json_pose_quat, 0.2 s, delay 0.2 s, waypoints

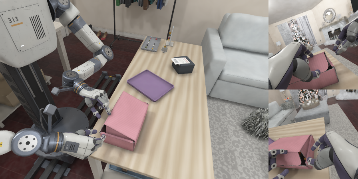R 558 -156 120, 4 79 -62, 100 -4 1, 12, tips 15 28 124, 15 65 125, 6 44 75, -10 40 66, -21 39 59. L 514 -67 114, 66 -27 -70, -75 -15 -65, 27, tips 15 -21 124, 13 -82 125, 6 -43 74, -10 -40 66, -21 -39 59. Base. Camera 786 -385 638, -29 68 -68, 90 44 6
{"right": {"position": [0.558, -0.156, 0.120], "rotation": [0.301, -0.648, -0.624, -0.317], "gripper": 0.012, "thumb": [0.015, 0.028, 0.124], "index": [0.015, 0.065, 0.125], "middle": [0.006, 0.044, 0.075], "ring": [-0.010, 0.040, 0.066], "little": [-0.021, 0.039, 0.059]}, "left": {"position": [0.514, -0.067, 0.114], "rotation": [0.142, -0.666, 0.638, -0.360], "gripper": 0.027, "thumb": [0.015, -0.021, 0.124], "index": [0.013, -0.082, 0.125], "middle": [0.006, -0.043, 0.074], "ring": [-0.010, -0.040, 0.066], "little": [-0.021, -0.039, 0.059]}, "base": [0.000, 0.000, 0.000]}

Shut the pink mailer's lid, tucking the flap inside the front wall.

{"right": {"position": [0.560, -0.156, 0.119], "rotation": [0.301, -0.651, -0.620, -0.317], "gripper": 0.013, "index": [0.015, 0.066, 0.125], "ring": [-0.010, 0.040, 0.065]}, "left": {"position": [0.512, -0.068, 0.102], "rotation": [0.125, -0.675, 0.642, -0.341], "gripper": 0.010, "index": [0.019, -0.043, 0.115]}}
